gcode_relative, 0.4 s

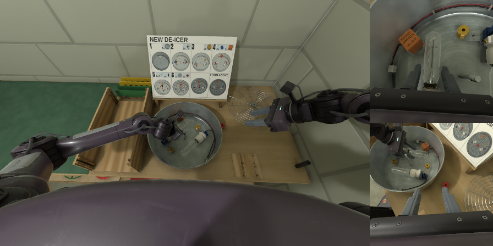R 410 -241 251, 32 56 -76, 87 -50 0, 43. L 470 50 43, 48 -23 -85, -69 -69 -20, 41. Base. Camera 122 1 685, 51 2 -86, 3 -100 0

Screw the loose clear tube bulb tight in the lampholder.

T1 G91 G1 X0.4 Y0.0 Z-0.1
T2 G91 G1 X-1.5 Y-2.1 Z-1.0 A17.5 B-16.5 C-2.4 S40.7
